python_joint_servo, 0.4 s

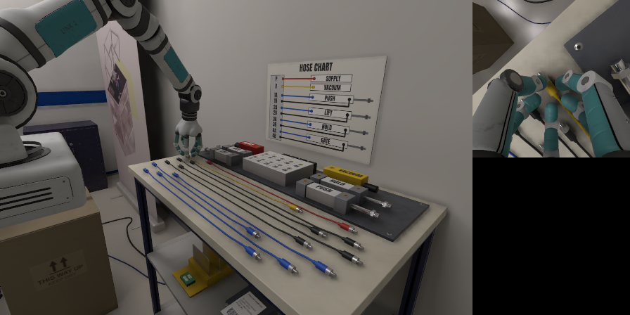R joints -31 49 83 14 43 114, 597 371 27, 1 20 -98, -5 -98 -20, 27, tips 0 -22 147, 21 -7 147, 13 18 147, -13 17 147, -21 -7 146. Torso joints 720. Base. Camera 130 -552 324, 59 75 -30, 79 -62 -1
arm.servo_j([-0.538, 0.847, 1.441, 0.249, 0.755, 1.991])
arm.gripper.move(0.027)
arm.move_thumb(0.000, -0.022, 0.147)
arm.move_index(0.021, -0.007, 0.147)
arm.move_middle(0.013, 0.018, 0.147)
arm.move_ring(-0.013, 0.017, 0.147)
arm.move_little(-0.021, -0.007, 0.146)
torso.move(0.720)
base.move(0.000, 0.000, 0.000)

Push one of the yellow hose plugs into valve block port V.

arm.servo_j([-0.539, 0.866, 1.433, 0.250, 0.745, 1.998])
arm.move_thumb(0.000, -0.021, 0.147)
arm.move_index(0.020, -0.006, 0.146)
arm.move_middle(0.013, 0.017, 0.147)
